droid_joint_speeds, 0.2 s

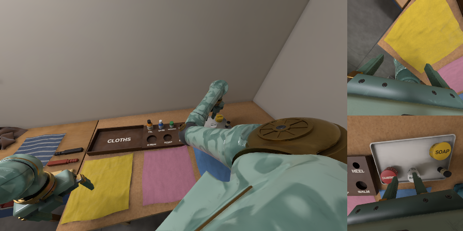R joints 52 6 71 92 82 141 68, 346 -573 99, 1 0 -100, -41 -91 0, 39. L joints 83 36 -93 111 108 -102 107, 416 132 135, 0 0 -100, -1 -100 0, 110. Torso joints 359. Base. Head -43 43. Camera 119 -57 601, 54 -50 -68, -68 -73 0

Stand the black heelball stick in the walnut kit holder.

[-0.05, 0.46, 0.27, -0.22, 0.12, -0.06, -0.30, 0.65, 0.00, 0.00, 0.00, 0.00, 0.00, 0.00, 0.00, 0.00, 0.000, 0.000, 0.000, 0.00, 0.00, 0.00]
